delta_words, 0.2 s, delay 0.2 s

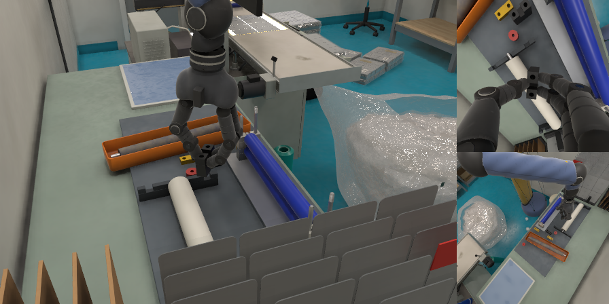R -52 425 657, -7 100 2, 95 7 -29, 14, tips 0 -18 176, 15 18 177, -15 18 178. Base. Camera 1442, -1 54 84, 100 2 0

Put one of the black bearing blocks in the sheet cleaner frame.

R right 79 up 29 near 56 cw 21 close 13t500511496i500491497m500489496 B500500500
